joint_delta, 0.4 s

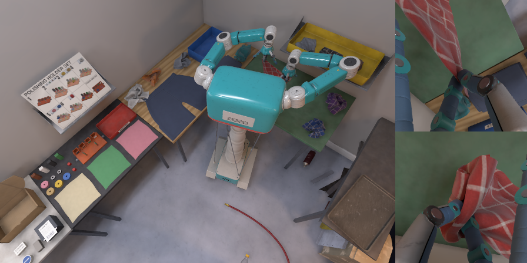R joints 91 69 -86 132 96 -77 40, 333 -220 1108, -1 0 -100, 76 65 -1, 0, tips 0 -6 125, 83 0 119, 0 7 128, -85 0 118. L joints 90 14 -56 83 -93 104 -105, 402 -47 1186, 0 -3 -100, -98 18 0, 0, tips 0 4 124, 81 0 120, 0 -4 127, -80 0 120. Torso joints 580. Base. Camera -792 -85 2350, 40 22 -89, 35 -93 -8

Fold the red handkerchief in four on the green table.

R500499500499501500509500t500519488i502500498m500470482r499500500 L514503491496514496501500t500485491i504500497m500524486r496500497 T499 B500500500
